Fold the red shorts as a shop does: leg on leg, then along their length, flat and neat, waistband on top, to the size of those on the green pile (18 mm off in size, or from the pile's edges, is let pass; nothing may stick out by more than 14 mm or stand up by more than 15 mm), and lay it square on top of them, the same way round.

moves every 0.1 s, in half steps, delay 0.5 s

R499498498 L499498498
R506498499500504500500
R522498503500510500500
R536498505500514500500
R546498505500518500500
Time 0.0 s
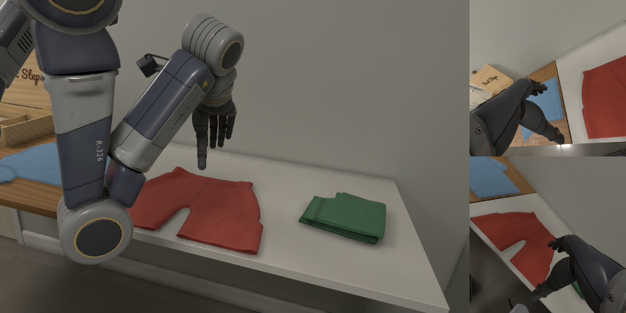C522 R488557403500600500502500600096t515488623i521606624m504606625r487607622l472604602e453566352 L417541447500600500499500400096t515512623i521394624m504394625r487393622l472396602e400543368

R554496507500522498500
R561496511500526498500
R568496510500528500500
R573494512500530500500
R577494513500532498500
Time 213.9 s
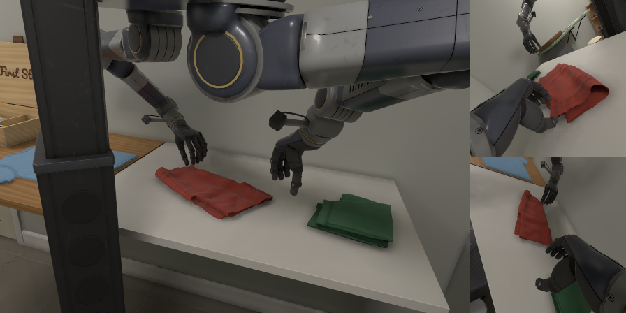C522 R533577417501600500465500594060t515509624i521585626m504584625r488585622l472587609e564494325 L468607504527591467442542570036t515479625i521428625m504427625r487427621l472425609e398521507

L501502496t501496500i500505500m500503500r500504500l500505500
L501502496502500500500t501495500m500504500
L501502494504500501500i500506500m500504500r500504500l500505500
L501500494505500503500t500496500i500506500m500504500r500504500l500505500
L503500497505500505500t500496500i500506500m500504500r500504500l500505500
L503500497505500505500i500506500m500504500r500504500l500505500
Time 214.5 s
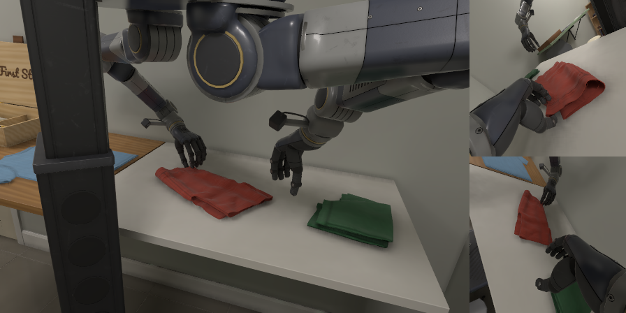C522 R533577417501600500465500594060t515509624i521585626m504584625r488585622l472587609e564494325 L468609504526591468442542570035t515478624i521428625m504427625r487427621l472425609e399523507

L501500496505500503500t500496500i500506500m500504500r500504500l500505500
L501500494505500503500t500496500i500506500m500504500r500504500l500505500
L501500494507500504500t500496500i500506500m500504500r500504500l501505500
L501500494507500504500t500496500i500506500m500504500r500504500l501505500e504486507
L501500496505500503500t500496500i500506499m500505500r500504500l500505500e504488507
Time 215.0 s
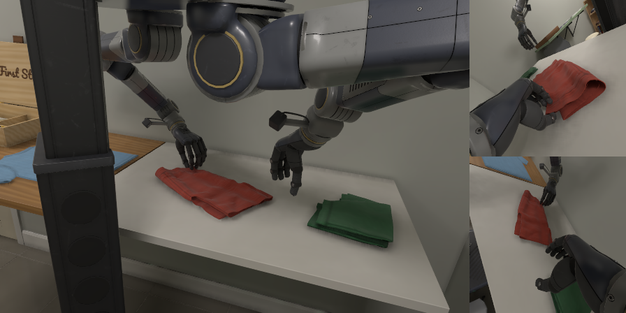C522 R533577417501600500465500594060t515509624i521585626m504584625r488585622l472587609e564494325 L469610504523593471441537572020t515470624i521438626m504434625r487434621l472434609e399522507

L501500496503500503500t500495500i500507499m500505500r500504500l500505500
Lt500495500i500506499m500505500r500504500l500505500
Lt500494500m500505500r500505500l500505500
Lt500493499i500504499m500505500r500505500l500505500
Lt500491499m500506500r500505500
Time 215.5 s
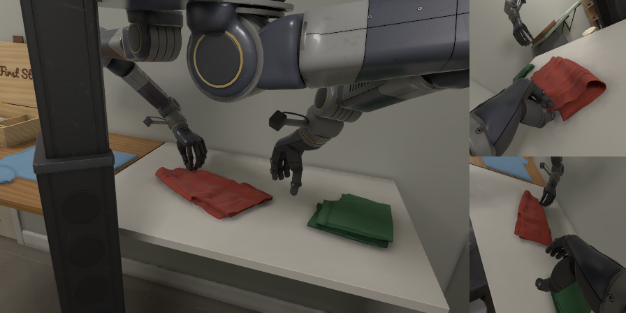C522 R533577417501600500465500594060t515509624i521585626m504584625r488585622l472587609e564494325 L469611503520595477440531574007t515465625i521446626m504440625r487440621l473442609e399519507

Lt500491499m500506500r501505500
Lm500506499r501505500
Lt502488496i499505498m501504498
Lt503472489i498514494m502510495
Lt505459480i497520490m502514493
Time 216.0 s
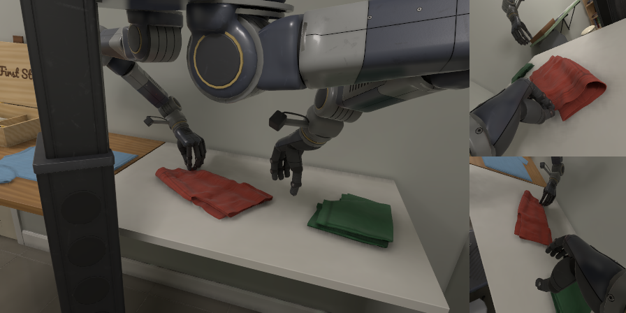C522 R533577417501600500465500594060t515509624i521585626m504584625r488585622l472587609e564494325 L469611503519596478440529574000t515461625i521452625m504447626r487447621l472450609e399518508

Lt506458478i496521489m501515492
L500500498i494519490
hold
hold
Lt506463479
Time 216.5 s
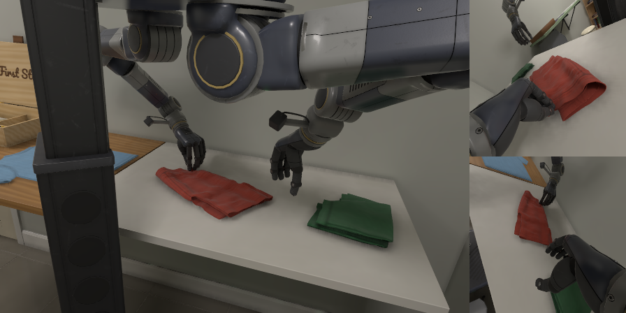C522 R533577417501600500465500594060t515509624i521585626m504584625r488585622l472587609e564494325 L469611503519596478440529574000t515458625i524453625m504448627r488453621l472451609e399518508

L499500498
hold
L499496498
L499488498501500502500
L498482500503500505500
L498478500507500506500
L499480498
L499490498503500503500
hold
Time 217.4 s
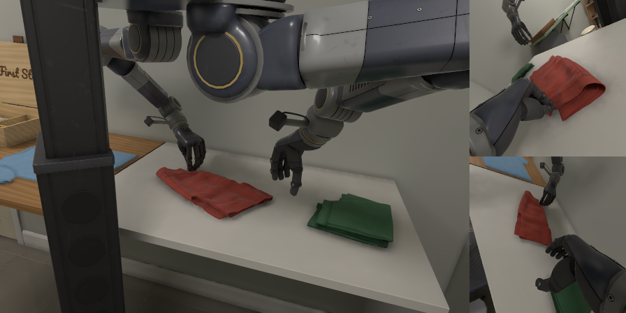C522 R533577417501600500465500594060t515509624i521585626m504584625r488585622l472587609e564494325 L469611503519596478440529574000t514453624i522452625m504448627r488453621l472451609e399518508

L499500498500500500500
hold
L498496500t506468483i496516492m501512493r499498501l500498500
L498488501503498503500t503490494i498503497m500499497r499489501l498492501
L495486503507498504500t502515500i499484501m500486499r499476502l499481501
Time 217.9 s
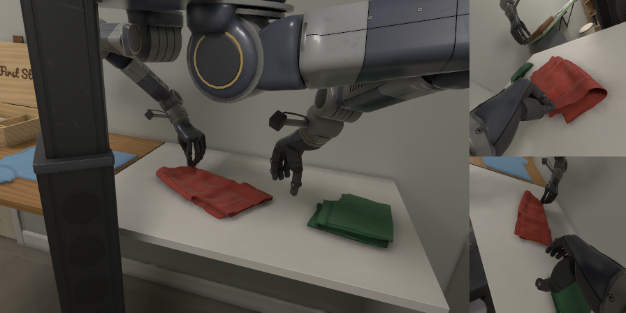C522 R533577417501600500465500594060t515509624i521585626m504584625r488585622l472587609e564494325 L469606503515597481438524575000t514453624i522452625m504448627r488453621l472451609e398513508

L496492501507500504500t501526501i500476501m500483499r500482500l500480500e503476505
L498496501507500506500t502528501i499479500m501483499r501491499e506478508
L500500500507500506500t500516500m500491499r501494498l501492499
L498502500507500506500t500505500i499497500r500495499l501495499
L499504498505500503500l501497500
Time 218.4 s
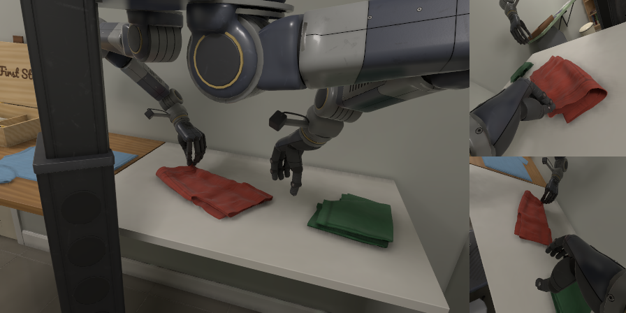C522 R533577417501600500465500594060t515509624i521585626m504584625r488585622l472587609e564494325 L469606503514597482438523575000t514452624i523451625m504447627r487449622l472448609e398512507

L499504498503500503500i500501500
hold
hold
hold
L502504499502502500500
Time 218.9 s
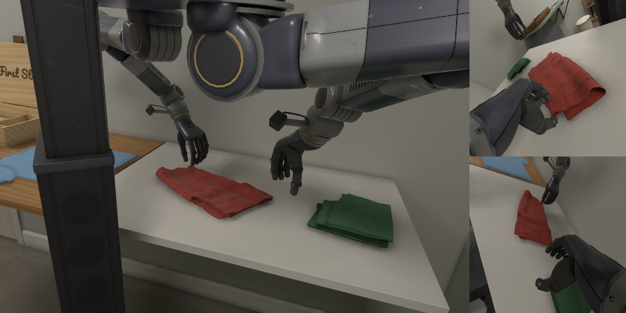C522 R533577417501600500465500594060t515509624i521585626m504584625r488585622l472587609e564494325 L468605504509599489437515576037t515480624i521427625m504427625r488429621l472426609e399507508

L504512499506502501500
L504516499505500503500
L502514499503500503500
L500512498
L499510498
L499508498
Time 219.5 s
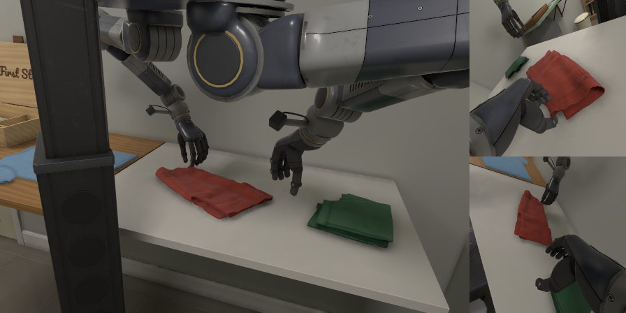C522 R533577417501600500465500594060t515509624i521585626m504584625r488585622l472587609e564494325 L468606504508599491437512577036t515479625i521428625m504427625r487427621l473425609e399507509

L500506498
L500504498
hold
hold
hold
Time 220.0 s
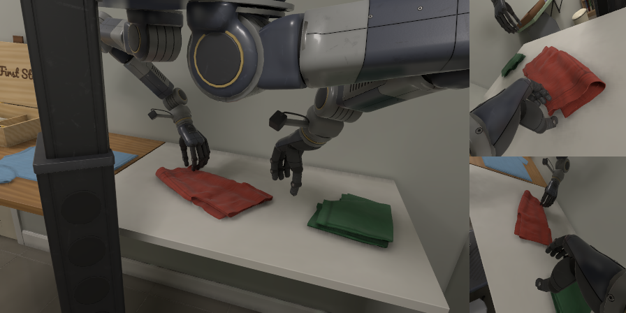C522 R533577417501600500465500594060t515509624i521585626m504584625r488585622l472587609e564494325 L469610504506600493437509577036t515479625i521428625m504427625r487427621l473425609e401509510

L499500498t500494500i500505500m500504500r500505500l500504500
L501502496
L501502494500500502500t500494500i500505500m500504500l500504500
L501500494t500495500i500505500m500504500r500505500l500505500e508494508
L503500495t500495500i500505500m500504500l500505500
L503500495t500495500i500506500m500504500r500505500l500505500
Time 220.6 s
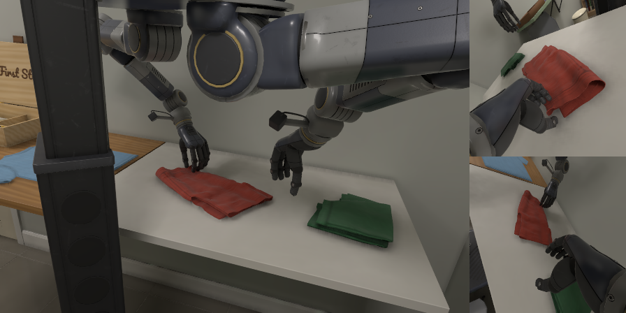C522 R533577417501600500465500594060t515509624i521585626m504584625r488585622l472587609e564494325 L469611504506600493437509577036t515479625i521428625m504427625r487427621l473425609e401510510

L501500494t500495500i500506500m500504500r500505500l500506500
L501500494t500495500i500506500m500504501r500505500l500506500
L503498495t500494499i500507499m500505500r500505500l500506500
L503498495t500494500i500507500m500505500r500505500l500506500
L501498494t500494500i500507500m500506500r500505500l500506500
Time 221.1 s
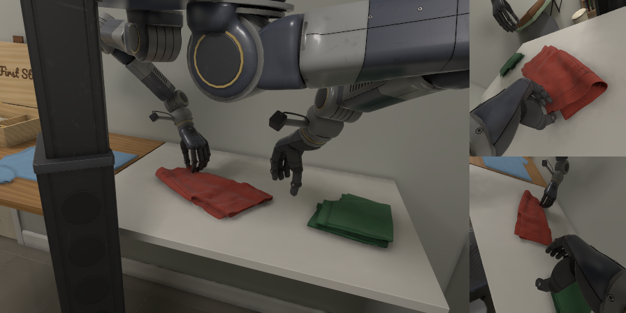C522 R533577417501600500465500594060t515509624i521585626m504584625r488585622l472587609e564494325 L470611503505600493437509577020t515470625i521436626m504434625r487435621l472433610e402510512

L501496494t500495500i500506500m500505500r500505500l500506500
L501494496t500494499i500508498m500506499r500505500l500506500
L501494496t500493499m500506499r500505500l501506500
Lm500505500r500505500
Lt500497499i499503499m500505500r500505500
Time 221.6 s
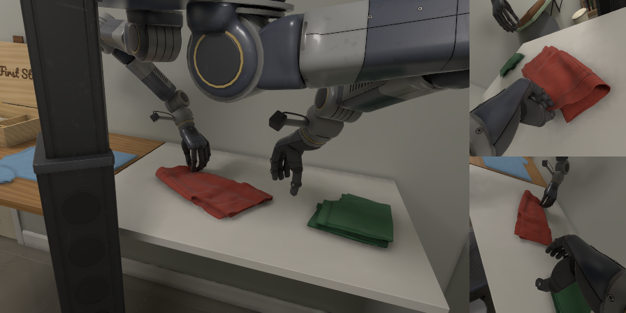C522 R533577417501600500465500594060t515509624i521585626m504584625r488585622l472587609e564494325 L471611502505600493437509577006t515463625i521444626m504441625r487443621l472442610e402509512

Lm500506500
L499498498t501488496i498507497m501503498
Lt503473489i498514494m501505496
L500498500t505460480i498521490m501509494
Lt506459478i498524489m501511494
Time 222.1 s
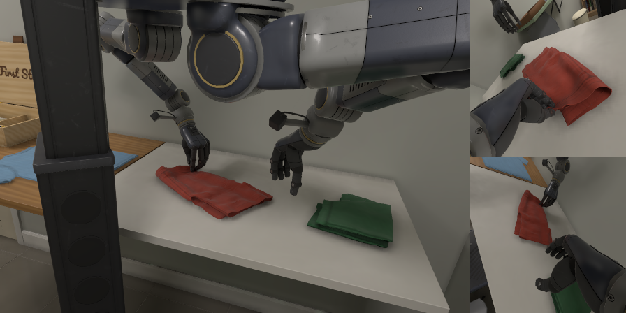C522 R533577417501600500465500594060t515509624i521585626m504584625r488585622l472587609e564494325 L471610501505600493437509577000t515461626i522448626m504448626r487451622l473451610e402509512

hold
hold
hold
L497492497502498499500
L495484495
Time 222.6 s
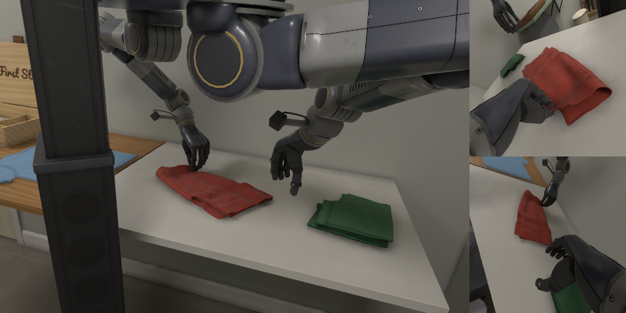C522 R533577417501600500465500594060t515509624i521585626m504584625r488585622l472587609e564494325 L471610501505600493437509577000t513459625i521448626m503448626r487453622l473451610e402509512

L495478495
L495476495e500478498
L493476494
L489478495
L487480495
L487482493
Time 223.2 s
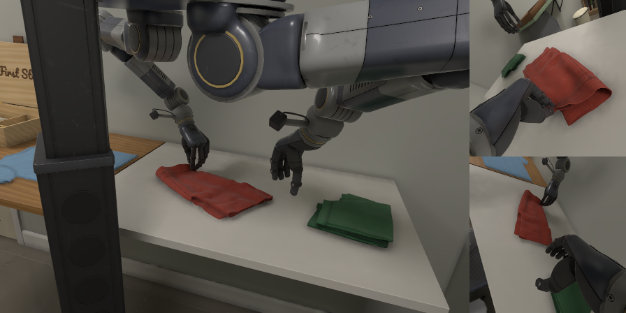C522 R533577417501600500465500594060t515509624i521585626m504584625r488585622l472587609e564494325 L471608501506600494436508577000t514459625i521449626m503448626r487453622l473451610e401507511

L487488493
L487492495e497484495
L485496494e506484501
L485502494e504486501
L487508495e502496500
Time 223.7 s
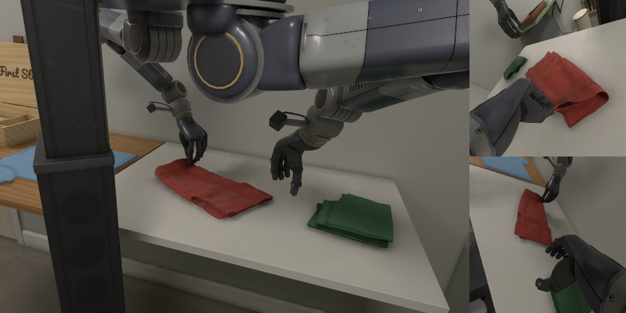C522 R533577417501600500465500594060t515509624i521585626m504584625r488585622l472587609e564494325 L469602500506600494436508577000t514459625i521449626m503448626r487453622l473451610e399502508

L489510495e503502503
L490514498
L492518498
L494520499
L496518501
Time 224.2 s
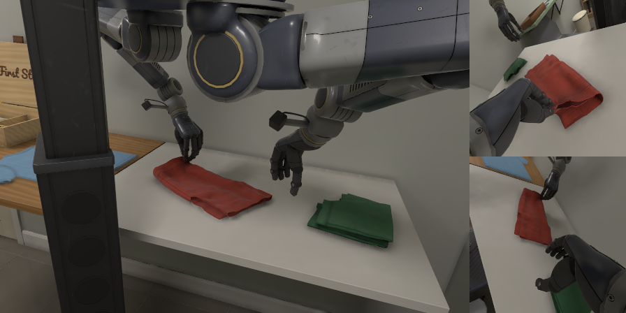C522 R533577417501600500465500594060t515509624i521585626m504584625r488585622l472587609e564494325 L465601499506600494436508577000t514459625i521449626m503448626r487453622l473451610e398498507

L498518501
L498516500
L498510500
hold
hold
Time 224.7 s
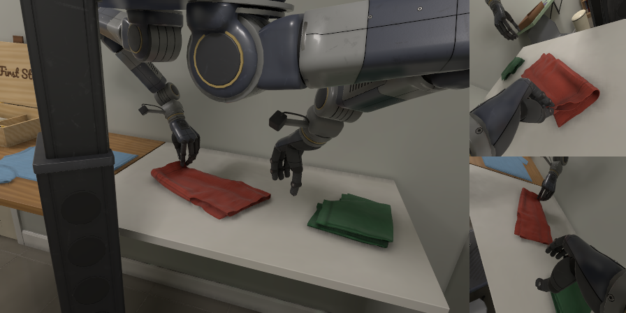C522 R533577417501600500465500594060t515509624i521585626m504584625r488585622l472587609e564494325 L463605499506600494436508577000t514459625i521449626m503448626r487453622l473451610e398500507

hold
L498498500500502500500t506466482i498519491m501508495r500496501l499497500
L498498501498502501500t503491495i500499499m501492499r499485502l496484502
L497498503t501522500i500476501m501476500r499469501l498470501
L495498503500500500500t501532501i499472500m501472500r500470500l500469500
L495498505t501535501i499475499r501482499l502481499
L495498505t500518499i500485498m500488499r501490498l502490498
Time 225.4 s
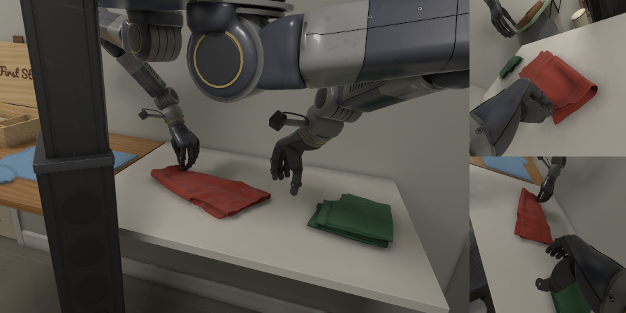C522 R533577417501600500465500594060t515509624i521585626m504584625r488585622l472587609e564494325 L463609499506600494436508577000t514459625i521449626m503448626r487453622l473451610e398503508

L495500505t500506499i500494499r501494499e503498503
L493500504l501497499e503496503
L492498506t500499500
L492498506
L493498504
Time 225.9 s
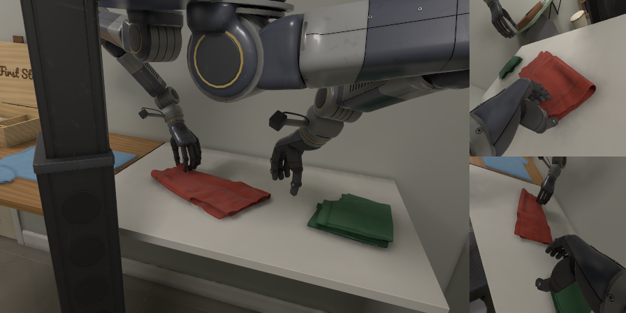C522 R533577417501600500465500594060t515509624i521585626m504584625r488585622l472587609e564494325 L462608500505600493437509577049t515485625i521422626m504421626r487421623l471417611e398503508

L495498505
L495496505
L495492503
L496484501e504486501
L498478500e504476501
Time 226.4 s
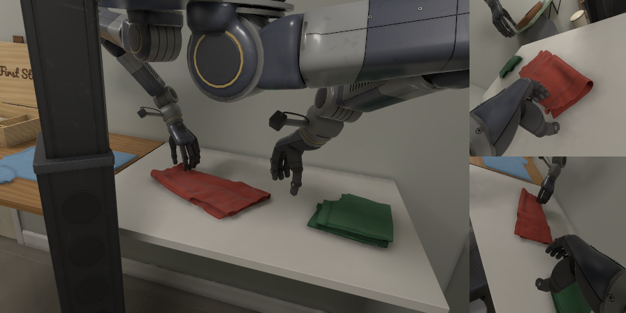C522 R533577417501600500465500594060t515509624i521585626m504584625r488585622l472587609e564494325 L461608502505600493437509577060t515491624i521416625m504415625r488415622l472413609e398503508

L499470498e504468499
L501464496e505464497
L501476496e501476496
Le502492500
L499498498
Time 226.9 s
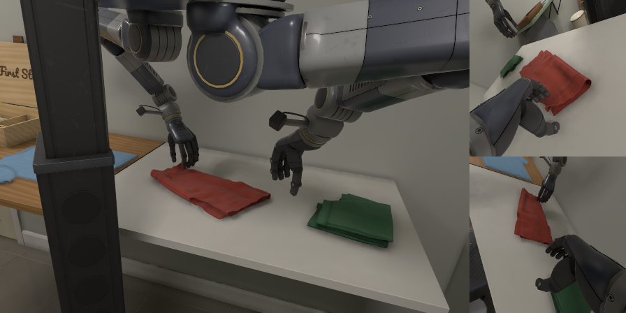C522 R533577417501600500465500594060t515509624i521585626m504584625r488585622l472587609e564494325 L459607504505600493437509577060t515490624i521416625m504415625r488415622l472413609e398501507

hold
L500496498
L506486499500498500500
L514474501502496500500
L526466502502496500500
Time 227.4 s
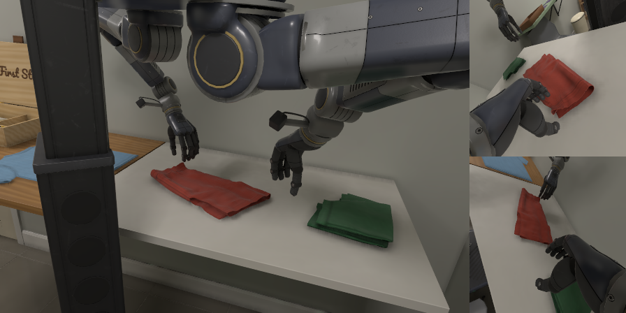C522 R533577417501600500465500594060t515509624i521585626m504584625r488585622l472587609e564494325 L460601503505600493437508577060t515490624i521416625m504415625r488415622l472413609e399495507

L538464503502496500500
L553464503503496503500
L564466501503494503500e528488521
L572472499503494503500e529500525
L580478495503494503500e530512530
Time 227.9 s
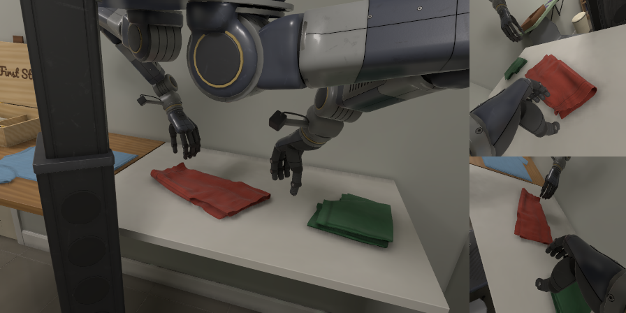C522 R533577417501600500465500594060t515509624i521585626m504584625r488585622l472587609e564494325 L461598504505600494436508576060t515490624i521416625m504415625r488415622l472413609e399493506

L579486488504494501500e541508535
L574492483502494500500e545508536
L565496477501494502500e543512533
L556500472504496501500
L542502471504496501500e538506522
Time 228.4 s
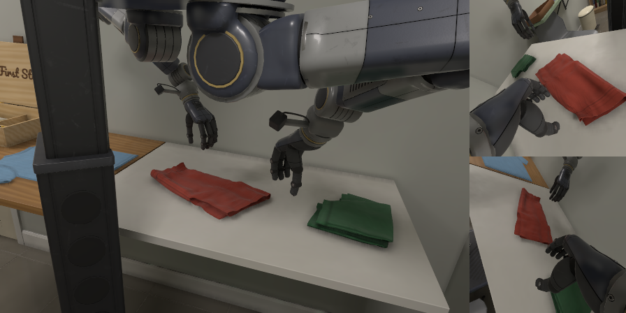C522 R533577417501600500465500594060t515509624i521585626m504584625r488585622l472587609e564494325 L476589505503600496432504573060t515490624i521416625m504415625r488415622l472413609e405489511

L529502472e523512516
L517500481
hold
hold
hold
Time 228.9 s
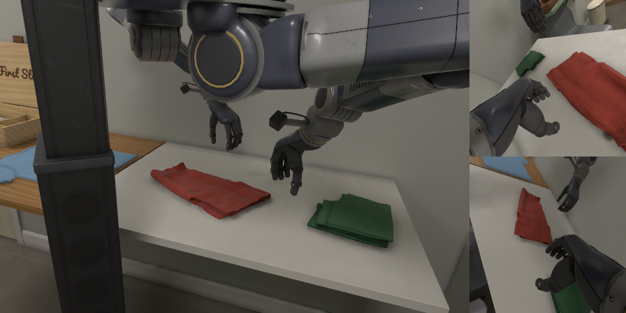C522 R533577417501600500465500594060t515509624i521585626m504584625r488585622l472587609e564494325 L496587500501600499429501570060t515490624i521416625m504415625r488415622l472413609e417491520

hold
R482504508500498502500
R463508518500496502500
R453510526500494500500
R447510530500492500500
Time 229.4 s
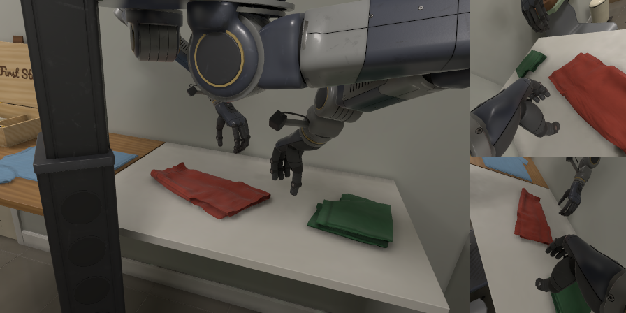C522 R533577417501600500465500594060t515509624i521585626m504584625r488585622l472587609e564494325 L500587496500600500428500569060t515490624i521416625m504415625r488415622l472413609e420492522

R440512535502492500500
R435512538502492500500
R430514543502492500500
R425516548500490500500e516568603
R421518553500490500500e505564616
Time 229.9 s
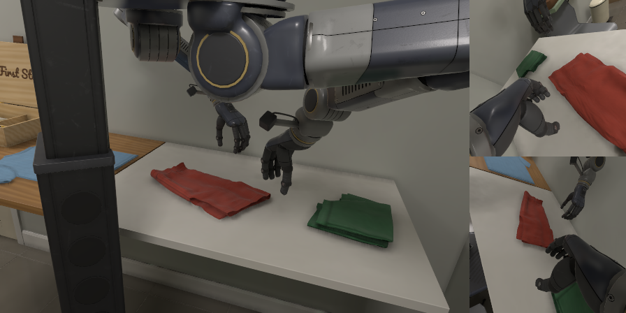C522 R527579420500600500463500593060t515509624i521585626m504584625r488585622l472587609e568496333 L500587496500600500428500569060t515490624i521416625m504415625r488415622l472413609e420492522

R418518556502490499500e494560618
R416518556502488499500e480558617
R416520558502488500500e468550614
R417520560502488500500
R417520560502488500500
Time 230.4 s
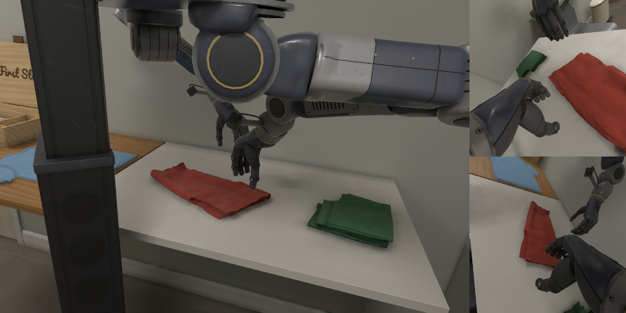C522 R509583432499600500455500589060t515509624i521585626m504584625r488585622l472587609e575512355 L500587496500600500428500569060t515490624i521416625m504415625r488415622l472413609e420492522

R420520559502488500500
R425522556502488500500e447516584
R430520553502488500500e447506576
R434518550502488500500
R442518546502488500500
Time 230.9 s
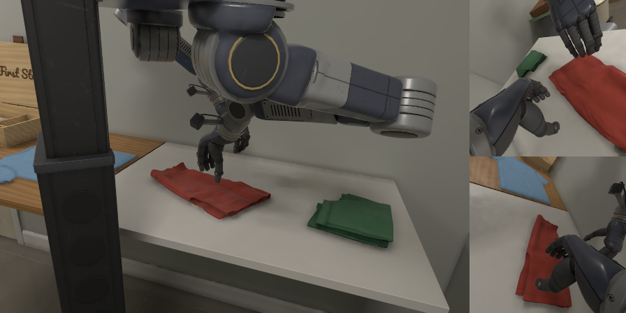C522 R486589448500600500446500584060t515509624i521585626m504584625r488585622l472587609e569527387 L500587497500600500428500569060t515490624i521416625m504415625r488415622l472413609e420492522

R446518543501490502500
R454516538501494502500
R459516531e459504531
R467514525e465502526
R472514520
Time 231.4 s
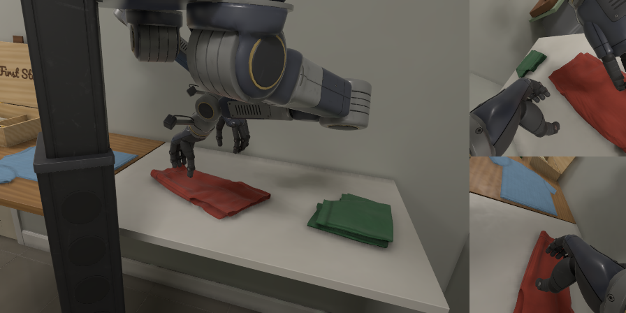C522 R466594464500600500436500577060t515509624i521585626m504584625r488585622l472587609e553531410 L500588497500600500428500569060t515490624i521416625m504415625r488415622l472413609e420492522

R477512517502500500500
R483510512
R487510509
R490508506
hold
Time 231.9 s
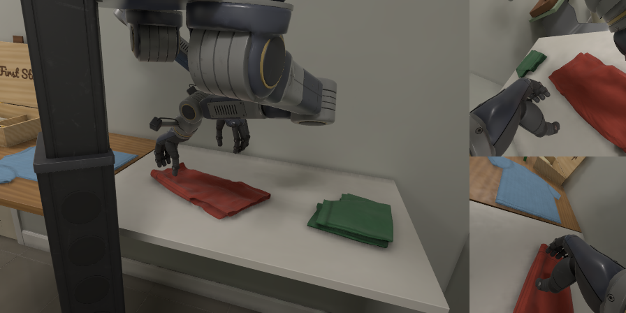C522 R454599475499600500433499574060t515509624i521585626m504584625r488585622l472587609e542533420 L500588497500600500428500569060t515490624i521416625m504415625r488415622l472413609e420492522

hold
hold
R499506498502500500500
R497514495
R495522495502498499500
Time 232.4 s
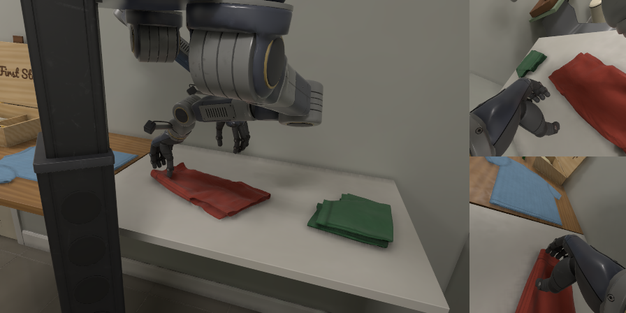C522 R450603479499600501433499574060t515509624i521585626m504584625r488585622l472587609e536535423 L500588497500600500428500569060t515490624i521416625m504415625r488415622l472413609e420492522

R497524495
R499522498
R499520498
R499516498e496504499
R500512498e496500501
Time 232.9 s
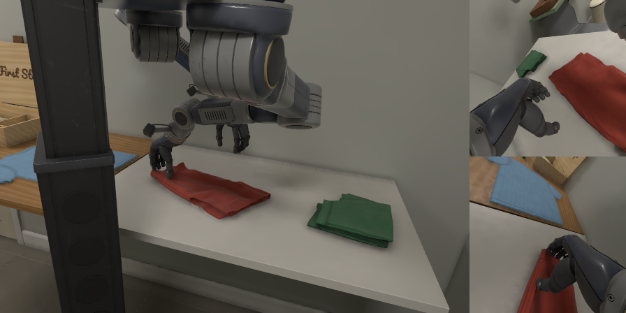C522 R450605478498600501432498574060t515509624i521585626m504584625r488585622l472587609e536536422 L500588497500600500428500569060t515490624i521416625m504415625r488415622l472413609e420492522

R500510498e498502500
R499508496e498504500
R499506496i500499500
Ri501499500
hold
